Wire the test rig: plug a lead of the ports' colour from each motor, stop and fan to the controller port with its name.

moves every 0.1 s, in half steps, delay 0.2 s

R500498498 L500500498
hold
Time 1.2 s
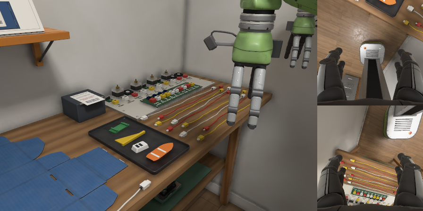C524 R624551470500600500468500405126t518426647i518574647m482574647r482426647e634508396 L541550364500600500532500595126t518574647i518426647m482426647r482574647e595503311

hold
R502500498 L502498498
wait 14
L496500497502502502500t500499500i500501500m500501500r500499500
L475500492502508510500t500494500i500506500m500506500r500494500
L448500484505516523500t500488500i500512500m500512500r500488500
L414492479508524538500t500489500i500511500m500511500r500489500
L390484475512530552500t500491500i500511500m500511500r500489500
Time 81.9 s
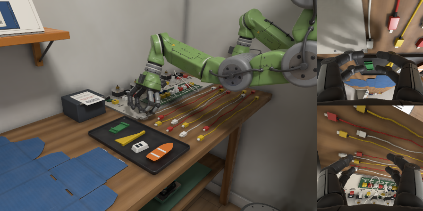C524 R583582513483599499464493407078t518453647i518547647m482547646r482453647e644550464 L481596447471591470571500429025t518520631i518480631m482480631r482520630e555546412

L502500498
R500498498 L504512499502498500500
L508526499502496500500
L506528499
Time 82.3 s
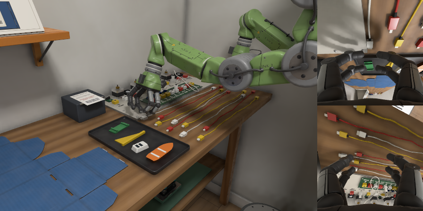C524 R583582513483599499464493407078t518453647i518547647m482547646r482453647e644550464 L482596447471591471571500430025t518520631i518480631m482480631r482520630e555547412

L504520499
L507510497
L511504492
L514504488
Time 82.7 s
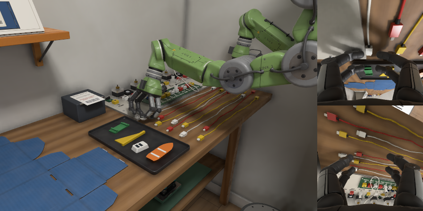C524 R583582512483599499464493407078t518453647i518547647m482547646r482453647e644550464 L482601447471591471572501431025t518520631i518480630m482480631r482520630e556548412

L512504486500500500500
L512504486
L512504488
L512504488
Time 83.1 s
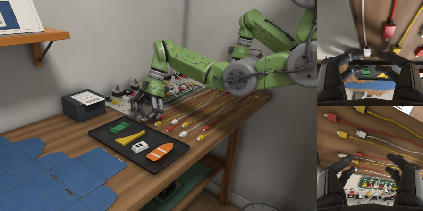C524 R583582512483599499464493407078t518453647i518547647m482547646r482453647e644550464 L485601445471591471572501431025t518520631i518480630m482480631r482520630e558549409

L512504488
L509504491
L505506495
Li500501501
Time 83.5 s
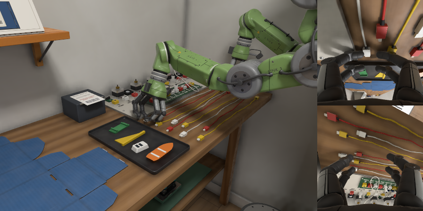C524 R583582512483599499464493407078t518453647i518547647m482547646r482453647e644550464 L487602443471591471572501431024t518519630i518479630m482480631r482520630e560550408

hold
Lt500502501
hold
Lt500500501i500503499m500502500r500498500
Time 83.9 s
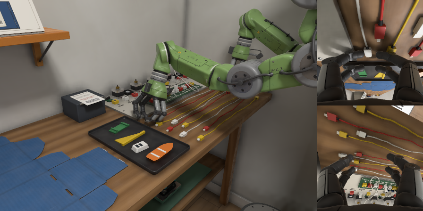C524 R583582512483599499464493407078t518453647i518547647m482547646r482453647e644550464 L487602443472591471572500431023t518519630i518480631m482480631r482520630e560550408

Lt500496501i500506499m500505500r500495500
Lm500505500
Lt500496501i500505500m500505500r500495500
Li500505500m500505500r500495500
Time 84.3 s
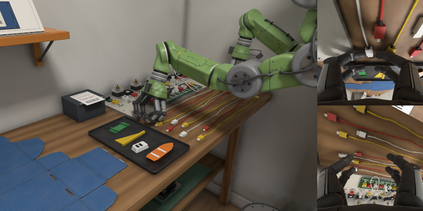C524 R583582512483599499464493407078t518453647i518547647m482547646r482453647e644550464 L487602443472591471572500431016t518516630i518485630m482484631r482517630e560550408

Lt500497500i500505500m500505500r500495500
Lt500501500i500499500m500505500r500495500
Lm500505500r500495501
Lm500505500r500495501
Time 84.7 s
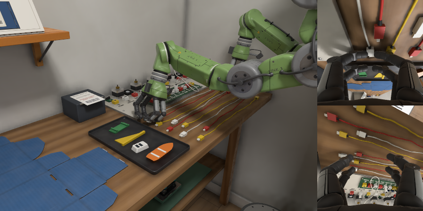C524 R583582512483599499464493407078t518453647i518547647m482547646r482453647e644550464 L487602443472591471572500431012t518515631i518487631m482489631r482511630e560550408

Lm500505500r500495500
Lt500497499i500503499m500502498r500498498
Lt500495498i500507497m500505496r500495495
Lt500492496i500511494m500509493r500491493
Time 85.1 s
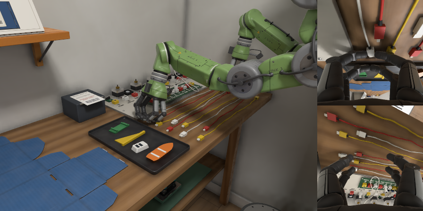C524 R583582512483599499464493407078t518453647i518547647m482547646r482453647e644550464 L487602443472591471572500431014t518516630i518486630m482493631r482507631e560550408

Lr500491494
Lt500491497i500511495m500510495r500490495
hold
hold
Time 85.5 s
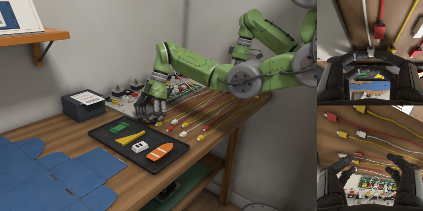C524 R583582512483599499464493407078t518453647i518547647m482547646r482453647e644550464 L487602443472591471572500431010t518514630i518488630m482494629r482506629e560550408

Li500511494r500490494
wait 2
Rt500516500i500486500m500482500r500518500
Rm500483501r500517501
Rm500484501r500516501
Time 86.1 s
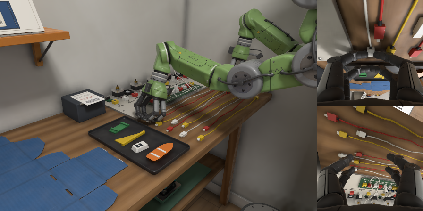C524 R583582512483599499464493407077t518454647i518547647m482547646r482454647e644550464 L487602443472591471572500431010t518514631i518488630m482494630r482506630e560550408

Rm500486500r500515500
Rr500513499
hold
Rr500505499
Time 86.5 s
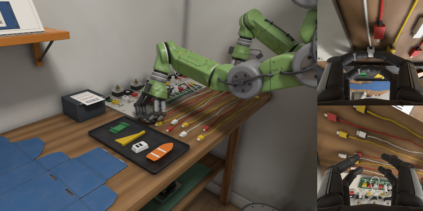C524 R583582512483599499464493407048t518469647i518534647m482524647r482477647e644550464 L487602443472591471572500431010t518514631i518488630m482494630r482506630e560550408

hold
hold
hold
R490492498498500502500 L500492498
R476484498495500505500 L502478500502500500500e500500500
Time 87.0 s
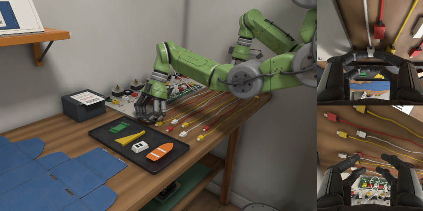C524 R583582512483599499464493407048t518469647i518533647m482522647r482482647e644550464 L487602443472591471572500431010t518514631i518488630m482494630r482506630e560550408

R462474496491500509500 L503448505509500497500t500493495i500509495m500508495r500492495e498492498
R454468495488498510500 L509422509517502495500t500496496i500506497m500505497r500495497
R450464496486498512500 L513406518528504490500t500496497i500505498m500504498
R448466494486500512500 L522408526534504487500i500507497m500505497
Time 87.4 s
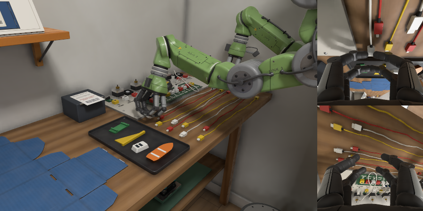C524 R575578512479597493465485408048t518469647i518533647m482522647r482482647e640546467 L488592444473594477572504430009t518513631i518488630m482494630r482506630e560548407

R448464496486500512500 L532422541543504484500t500495497i500508496m500506496r500493496
R448464496488500514500e467494531 L542444555547506481500t500494496i500509495m500508495r500492495
R448466496488500514500e467498529 L549470566550508479500t500493496i500510495m500509495r500491495
R448466496486500512500e467492527 L554486573552508480500i500511494m500510494r500490494
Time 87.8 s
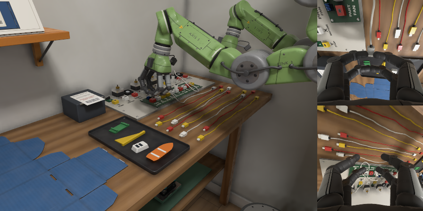C524 R564570511470594483467473410048t518469647i518533647m482521647r482482647e634542474 L494577453483598506570516431009t518513630i518488631m482494630r482506630e561541404

R448464496486500512500 L557496577552506480500
R450468494488500512500 L559504580552506480500t501491496i500513494m500511494r500489494
R453474493488500512500 L559510580552506480500
R457484491488500510500 L559516580551508482500
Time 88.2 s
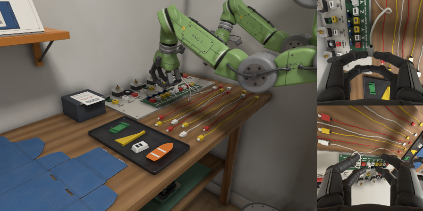C524 R552563510463589474470462413048t518469647i518533647m482521647r482482647e627540479 L506575470498591541570531436009t518513630i518488631m482494630r482506630e565544400

R467498491493500507500 L559520580549506481500
R477512488497500506500 L558524582549506481500i500514491
R488520488 L558524582547506483500
R494520489 L557526577545506485500
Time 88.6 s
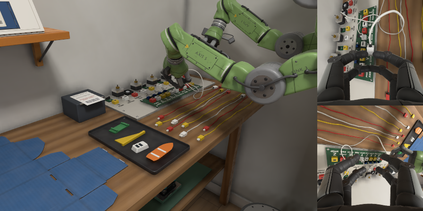C524 R544563508458585469472455415048t518469647i518533647m482521647r482482647e624540481 L519579488512572569572542445009t519512631i518488632m482495630r482506630e570551397

R495518491 L547522564539504486500
R497514493 L535518546530502490500
L518508525517502495500
hold
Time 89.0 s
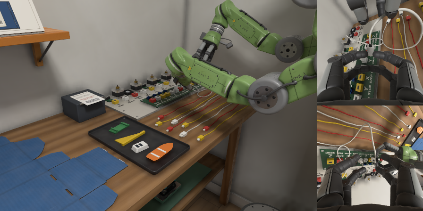C524 R543567507458585469472455415048t518469647i518533647m482521647r482482647e624543480 L529583502520550584575548454009t519512631i518488632m482495630r482506630e572557396

Lt500494495i500512492m500509494r500490494
Lt500496497i500509494m500506497r500494497
Li500508495m500505497r500495497
Lt499496498
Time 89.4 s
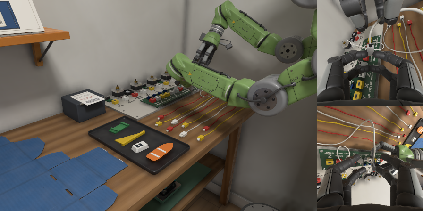C524 R543567507458585469472455415048t518469647i518533647m482521647r482482647e624543480 L529583503521547586575548455009t519513631i518488632m482495630r482506630e572557396

Li500507496
R501504496500504498500
R497510491499510496500
R494518487499516494500
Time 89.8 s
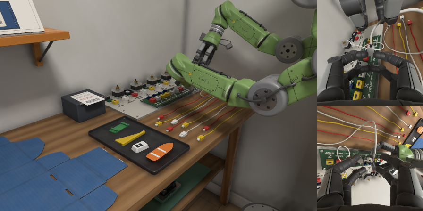C524 R543567507458585469471455415048t518469647i518533647m482521647r482482647e624543480 L529583503521547586575548455009t518513631i518488631m482494630r482506630e572557396

R490524484500522490500
R490528484499520492500
R492526487499512496500
R496520489
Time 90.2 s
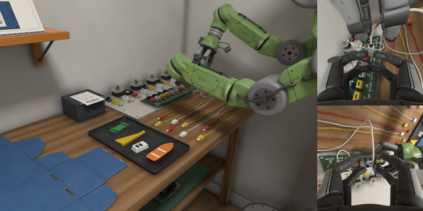C524 R541572504459587474458457420048t518469647i518533647m482521647r482482647e624545478 L529583503521547586575548455009t518513631i518488631m482494630r482506630e572557396

R497514493500502500500
R499508496
hold
R500500498
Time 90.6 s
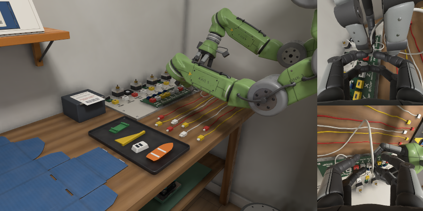C524 R540576503459588475455457422048t518469647i518533647m482521647r482482647e625547477 L529583503521547586575548455009t518513631i518488631m482494630r482506630e572557396

hold
hold
Rm500493500r500507500
Rm500481493r500519492
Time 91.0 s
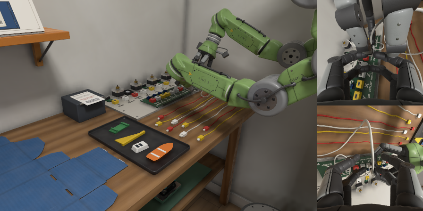C524 R539576502459588475455457422048t518469647i518533647m482521647r482482647e625547477 L529583503521547586575548455009t518513631i518488631m482494630r482506630e572557396

Rm500481493r500519492
Rm500482492r500516491
Rm500482491r500518490
hold
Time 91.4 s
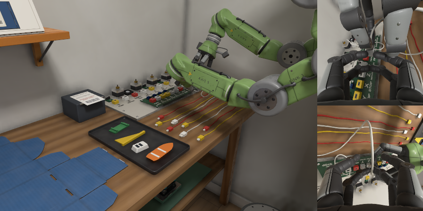C524 R539576503459588475455457422048t518469647i518533647m482510644r482493643e625547477 L529583503521547586575548455009t518513631i518488631m482494630r482506630e572557396

hold
hold
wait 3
Lt500497499i500506496m500504498r500495498
Lt500499499i500503498m500502499r500498499
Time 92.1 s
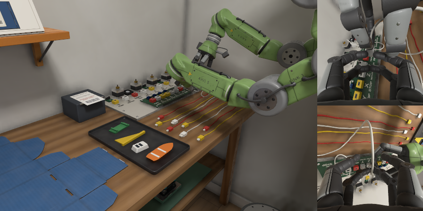C524 R539576503459588475455457422048t518469647i518533647m482510644r482493643e625547477 L529583503521547586575548455009t518513631i518488631m482494630r482506630e572557396

Lt500501500i500499500m500499500r500501500
hold
Lt500502500i500498500m500498499r500502499
Lt500503500i500497500r500502499
Lt500505500i500495500m500495500r500505500
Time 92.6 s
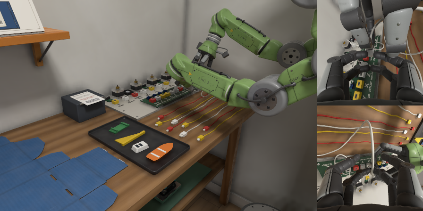C524 R539576502459588475455457422048t518469647i518533647m482510644r482493643e625547477 L529583503521547586575548455011t518514631i518487631m482493630r482508631e572557396

Lt500509501i500491500m500487501r500513501
Lt500505500i500494500
Lt500502500i500496499r500508500
hold
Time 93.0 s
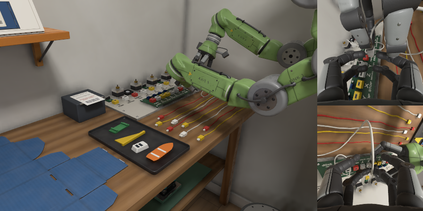C524 R539576502459588475455457422048t518469647i518533647m482510644r482493643e625547477 L529583503521547586575548455027t518522631i518480631m482483631r482518631e572557396

hold
Lm500499500
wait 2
L500492488
L496486473
R502498498 L500480447495506503500
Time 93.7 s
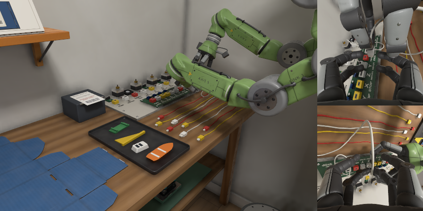C524 R539576502459588475455457422048t518469647i518533647m482510644r482493643e625547477 L529583503521547586575548455027t518522631i518478631m482479631r482521631e572557396

L509482429491516507500
R500490502498508498500 L525494419484530510500
R493480505495520493500 L543512420476542512500
R487466508492532489500 L553522421471548516500
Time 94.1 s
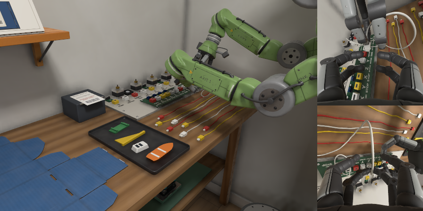C524 R539576502459588475455456422048t518469647i518533647m482510644r482493643e625547477 L529580493524550583572549450027t518522631i518478630m482479631r482521631e574556393

R484458512488544484500 L553524421471550518500
R478456509486550484500 L544522422473550520500
R475460504486552484500 L534520424474550522500
R469472493486552484500 L519514428478550525500
